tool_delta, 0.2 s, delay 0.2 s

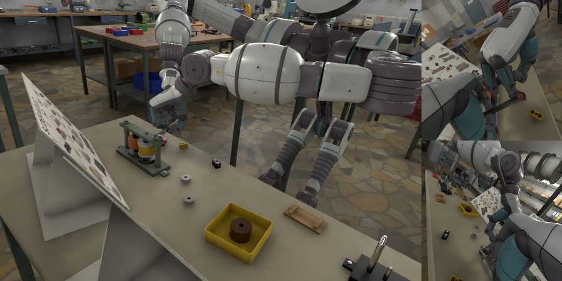R -100 391 886, 2 94 -34, 4 -34 -94, 0, tips 30 54 100, 26 60 154, 8 55 93. L -107 408 814, 5 100 3, 96 -4 -29, 0, tips 25 -43 133, 28 -71 134, 9 -56 79. Base. Camera 514, 3 47 88, 100 -7 0

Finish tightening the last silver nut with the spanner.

R531509503501496512500t500501499i500499499m500500501 L498513499499499521499t500492496i501508496m500500500 B500500500
